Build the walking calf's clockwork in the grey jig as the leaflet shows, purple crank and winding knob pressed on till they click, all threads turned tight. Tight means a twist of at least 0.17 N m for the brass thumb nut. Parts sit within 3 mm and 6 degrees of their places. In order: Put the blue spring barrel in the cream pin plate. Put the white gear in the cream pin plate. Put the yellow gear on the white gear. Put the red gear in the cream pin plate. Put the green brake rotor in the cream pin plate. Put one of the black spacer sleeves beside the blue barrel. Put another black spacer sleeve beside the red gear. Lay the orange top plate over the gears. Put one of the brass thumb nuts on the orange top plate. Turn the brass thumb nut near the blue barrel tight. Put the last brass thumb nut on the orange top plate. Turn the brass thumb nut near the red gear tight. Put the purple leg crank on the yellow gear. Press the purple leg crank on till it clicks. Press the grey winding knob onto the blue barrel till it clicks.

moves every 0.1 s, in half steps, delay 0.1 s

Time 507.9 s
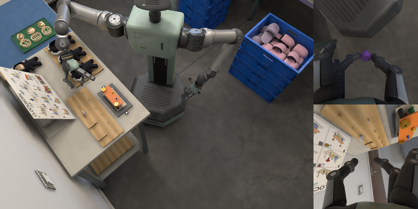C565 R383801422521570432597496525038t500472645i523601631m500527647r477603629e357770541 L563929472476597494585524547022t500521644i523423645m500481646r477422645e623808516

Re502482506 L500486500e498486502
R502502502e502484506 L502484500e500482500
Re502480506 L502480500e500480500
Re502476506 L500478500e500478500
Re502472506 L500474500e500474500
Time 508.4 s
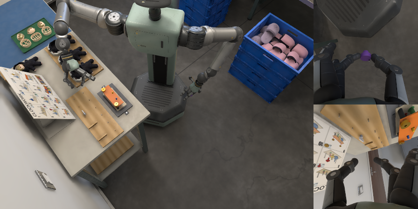C565 R383801422521570432597496525038t500472645i523601631m500527647r477603629e357764543 L563924472476597494585524547022t500521644i523423645m500481646r477422645e622803517

R500500500e502470506 L500470500e500472500
Re502468506 L500470500e500470500
Re502466506 L502466500e500466500
Re502462504 L502464500e500464500
Re502462504 L500464502e500462500
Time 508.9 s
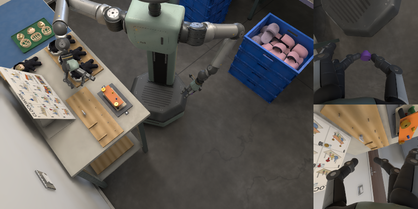C565 R383801422521570432597495525038t500472645i523601631m500527647r477603629e358755544 L564916471476597494585524547022t500521644i523423645m500481646r477422645e623794517

Re502460502 L500460500e500460500
R500500500e500458500 L500458500e500458500
Re500456500 L500458500e500458500
Re500454498 L500456500e500456500
Re498456496 L502456500e500456502
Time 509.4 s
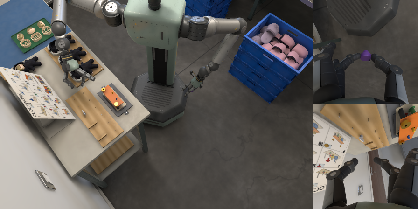C565 R383801421521570432597495525038t500472645i523601631m500527647r477603629e358746545 L563906472476597494585524547022t500521644i523423645m500481646r477422645e623785517

Re498458496 L502454500e500456502
Re498458494 L500454500e502454500
R502500500e496458492 L500454500e502454500
R502500500e496458490 L500452500e502454500
Re496462490 L500454502e502454500
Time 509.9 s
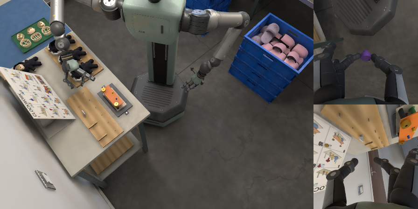C565 R383801421521570432597495525038t500472645i523601631m500527647r477603629e357732543 L563892471476597494585524547022t500521644i523423645m500481646r477422645e623770517

Re496462490 L500454502e502454500
Re496460488 L502456500e500456500
Re494460486 L502456500e500456500
Re493462484 L500456500e500456500
R500500500e493462484 L500458500e500458500
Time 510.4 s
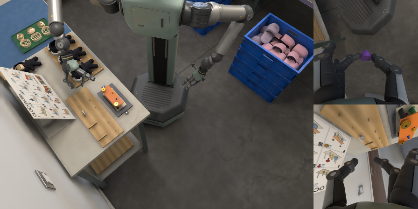C565 R383801422521570432597495525038t500472645i523601631m500527647r477603629e356721539 L563880472476597494585524547022t500521644i523423645m500481646r477422645e623758517

Re493464482 L500458500e500458500
Re493466482 L500462500e498460502
Re493464482 L500462500e496460502
Re493466480 L502464502e498462500
Re493472484 L502468500e500466500
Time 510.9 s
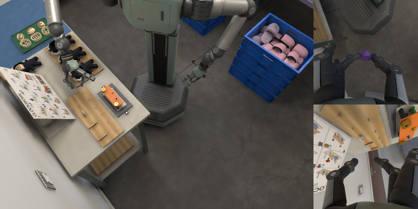C565 R383801421521570432597495525038t500472645i523601631m500527647r477603629e354712534 L563869472476597494585524547022t500521644i523423645m500481646r477422645e623747517

Re496476486 L502470500e500470500
R500496500e496480486 L500472500e500472500
Re496482488 L500474500e500474500
Re496484488 L500476500e500476500
L502480502e500480500
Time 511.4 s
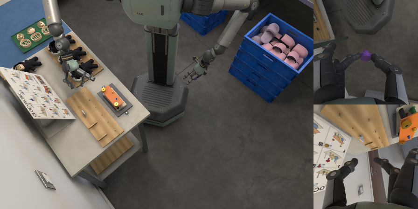C565 R383801422521570432597495525038t500472645i523601631m500527647r477603629e353706531 L563861471476597494585524547022t500521644i523423645m500481646r477422645e622740517

L502482500e502484500
Re498490492 L502486500e502486500
L500488500e500490500
L500492502
hold
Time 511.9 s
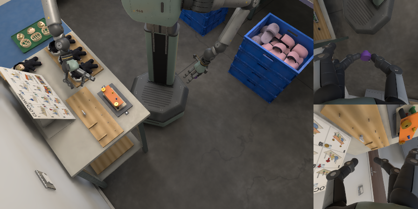C565 R383801422521570432597495525038t500472645i523601631m500527647r477603629e353704529 L563857472476597494585524547022t500521644i523423645m500481646r477422645e623737517

hold
L502498500498508500500
L502498500488546498500
L500498500478584497500
L500500500474604495500
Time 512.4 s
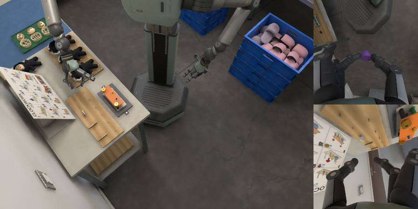C565 R383801422521570432597495525038t500472645i523601631m500527647r477603629e353704529 L564857472476597494591525533022t500521644i523423645m500481646r477422645e624736515

R502498500 L500500500474606493500
L500498500474608493500
L498496498476600495500e520488441
L490490490484570499500e518490435
L479484481494538502500e510498446
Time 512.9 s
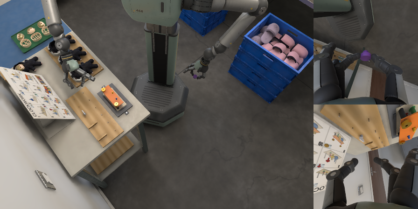C565 R383801422521570432597495525038t500472645i523601631m500527647r477603629e353704529 L563857471476597495573515434022t500521644i523423645m500481646r477422645e631732496

L467474469498528504500
L459468461500530504500
L453464456500534504500
L450460454500536504500
L451460456500538504500
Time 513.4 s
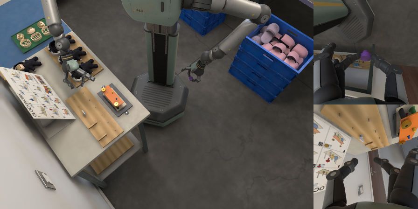C565 R383801422521570432597495525038t500472645i523601631m500527647r477603629e352704529 L554850463472596500552515416022t500521644i523423645m500481646r477422645e632735487

L451462456500538506500
L450462454500536506500
L451460456500536506500
L450460454498538504500
L451462458498538504500
